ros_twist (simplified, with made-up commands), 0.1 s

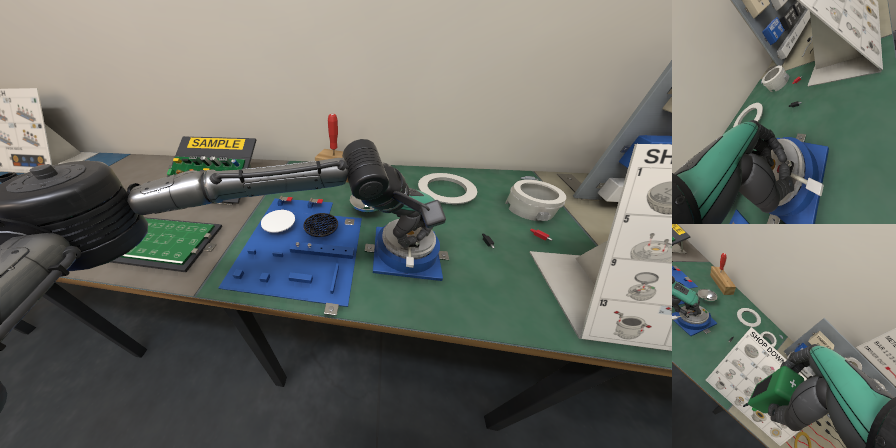R 405 -477 1195, 0 2 -100, 98 18 0, 37, tips 15 18 124, 23 70 125, 6 70 126, -10 43 56, -22 42 51. L 553 -64 852, 2 -8 -100, -69 72 -7, 0, tips 17 -37 106, 19 -54 108, 6 -44 67, -10 -41 59, -22 -40 53. Base. Head 11 27. Camera 199 16 1197, 73 16 -66, 18 -98 -5

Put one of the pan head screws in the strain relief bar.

right_twist: {linear: {x: 0.000, y: 0.000, z: 0.000}, angular: {x: 0.00, y: 0.00, z: 0.00}}
right_gripper: {position: 0.022}
right_thumb: {thumb_x: 0.000, thumb_y: 0.000, thumb_z: 0.000}
right_index: {index_x: 0.000, index_y: 0.000, index_z: 0.000}
right_middle: {middle_x: 0.000, middle_y: 0.000, middle_z: 0.000}
right_ring: {ring_x: 0.000, ring_y: 0.000, ring_z: 0.000}
right_little: {little_x: 0.000, little_y: 0.000, little_z: 0.000}
left_twist: {linear: {x: 0.008, y: -0.005, z: 0.004}, angular: {x: 0.00, y: 0.00, z: 0.00}}
left_gripper: {position: 0.001}
left_thumb: {thumb_x: -0.001, thumb_y: 0.010, thumb_z: 0.001}
left_index: {index_x: -0.001, index_y: -0.011, index_z: 0.001}
left_middle: {middle_x: 0.000, middle_y: 0.000, middle_z: 0.000}
left_ring: {ring_x: 0.000, ring_y: 0.000, ring_z: 0.000}
left_little: {little_x: 0.000, little_y: 0.000, little_z: 0.000}
cmd_vel: {linear: {x: 0.000, y: 0.000}, angular: {z: 0.00}}
head: {pan: 0.00, tilt: 0.00}
